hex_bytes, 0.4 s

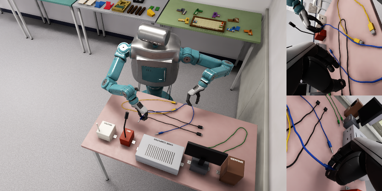R -21 1194 791, -4 100 -5, 79 0 -61, 8, tips 16 37 123, 21 59 125, 4 61 125. L 338 1159 879, 10 91 -41, 97 0 24, 30, tips 15 -24 124, 21 -69 126, 4 -69 125. Base. Camera 1286, -1 77 63, 100 1 0

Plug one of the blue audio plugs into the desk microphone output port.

60C6C58477C87FF4F0FFF800800800800800800800800800800800800800800800AFF800800800800800800800800800800800800
